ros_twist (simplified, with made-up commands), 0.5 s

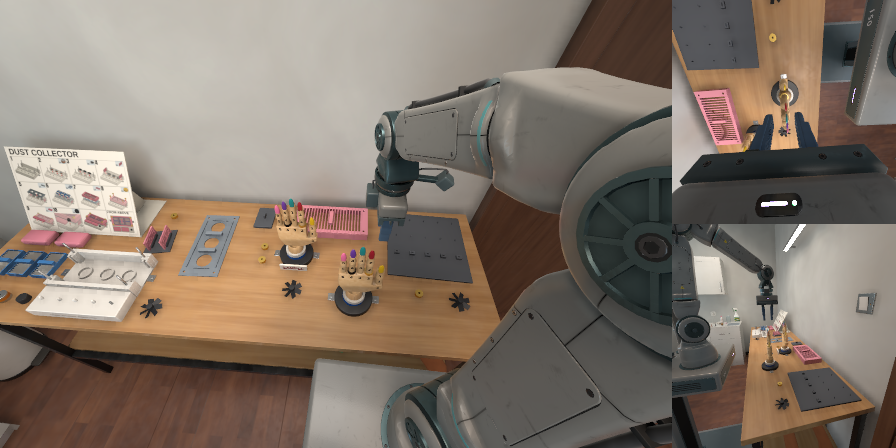R 392 96 336, 0 0 -100, -100 -4 0, 30. Base. Camera 1 158 784, 66 7 -75, 10 -99 0

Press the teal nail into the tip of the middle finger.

twist: {linear: {x: 0.001, y: -0.018, z: 0.007}, angular: {x: 0.00, y: 0.00, z: 0.00}}
gripper: {position: 0.030}
cmd_vel: {linear: {x: 0.000, y: 0.000}, angular: {z: 0.000}}
